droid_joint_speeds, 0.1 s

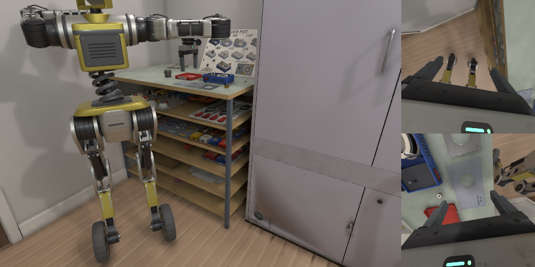R joints 91 127 -88 141 -88 92 -19, 170 -421 939, 0 0 -100, -54 84 0, 98. L joints 102 15 -90 95 -78 92 -100, 403 -1 1003, 0 0 -100, 0 -100 0, 110. Torso joints 385. Base. Camera -1120 -3 1156, 86 -31 -41, -35 -93 -3

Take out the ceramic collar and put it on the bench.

[0.03, 0.31, 0.32, -0.47, 0.19, 0.23, -1.43, 0.37, 0.00, 0.00, 0.00, 0.00, 0.00, 0.00, 0.00, 0.00, 0.000, 0.000, 0.000, 0.00]
